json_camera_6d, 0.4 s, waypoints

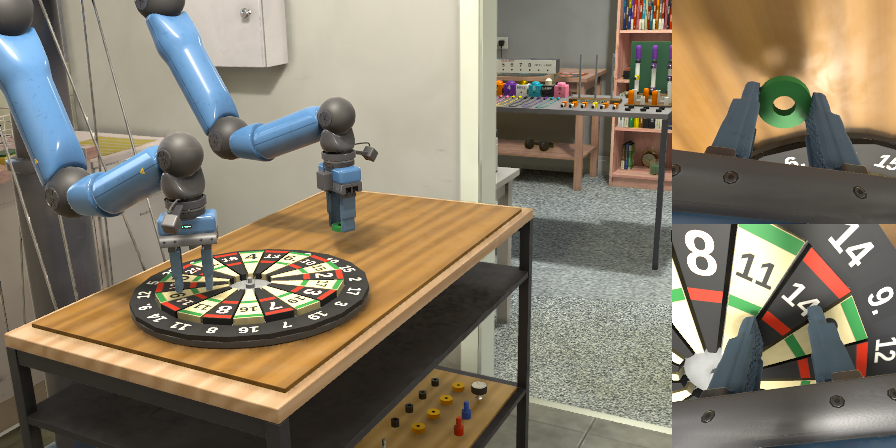R -243 100 1426, 5 96 29, -100 7 -6, 40. L 12 -3 1724, 5 96 29, 50 23 -83, 40. Base. Camera 569, -5 -96 -29
{"right": {"position": [-0.243, 0.100, 1.426], "rotation": [0.080, 0.281, -0.956, -0.995, 0.074, -0.061], "gripper": 0.040}, "left": {"position": [0.012, -0.003, 1.724], "rotation": [0.862, -0.185, 0.472, 0.504, 0.228, -0.833], "gripper": 0.040}, "base": [0.000, 0.000, 0.000]}

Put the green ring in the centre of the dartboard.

{"right": {"position": [-0.300, 0.121, 1.365], "rotation": [0.079, 0.279, -0.957, -0.996, 0.072, -0.061], "gripper": 0.040}, "left": {"position": [-0.071, 0.036, 1.610], "rotation": [0.951, -0.133, 0.279, 0.306, 0.260, -0.916], "gripper": 0.038}, "base": [0.000, 0.000, 0.000]}
